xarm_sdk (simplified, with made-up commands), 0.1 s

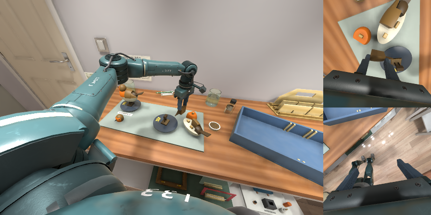R 354 -325 320, 0 0 -100, 0 -100 0, 110. L 555 239 117, 0 1 -100, -98 18 0, 40. Base. Head 36 39. Camera 99 51 491, 63 46 -62, 59 -81 0
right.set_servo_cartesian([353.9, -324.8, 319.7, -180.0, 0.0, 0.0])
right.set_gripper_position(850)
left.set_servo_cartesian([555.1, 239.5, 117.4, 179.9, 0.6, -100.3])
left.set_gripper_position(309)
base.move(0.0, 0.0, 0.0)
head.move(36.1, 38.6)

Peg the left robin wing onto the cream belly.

right.set_servo_cartesian([354.0, -325.0, 319.4, -180.0, 0.0, 0.0])
left.set_servo_cartesian([538.4, 215.0, 134.4, 180.1, 0.2, -74.3])
left.set_gripper_position(216)
base.move(-0.1, 0.0, 0.0)
